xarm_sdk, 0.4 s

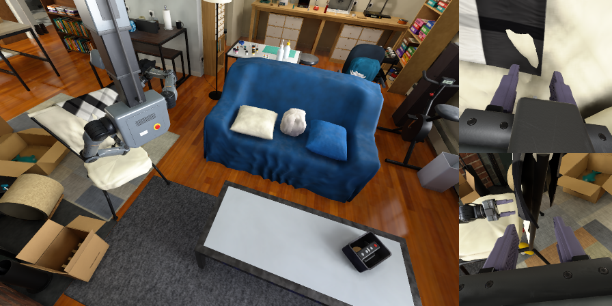R 657 -239 303, 6 90 -42, 100 -7 0, 50. L 549 95 65, 99 1 -11, -9 -50 -86, 46. Base. Camera -1101 380 1310, 43 -52 -74, -73 -69 5
right.set_servo_cartesian([656.9, -239.2, 303.3, -179.5, -64.9, 85.7])
right.set_gripper_position(457)
left.set_servo_cartesian([548.5, 95.0, 65.2, -97.3, -29.8, -85.9])
left.set_gripper_position(417)
base.move(0.0, 0.0, 0.0)

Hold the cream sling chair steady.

right.set_servo_cartesian([661.3, -196.3, 282.7, -179.7, -65.0, 85.8])
left.set_servo_cartesian([577.6, 95.6, 59.4, -97.3, -29.8, -85.9])
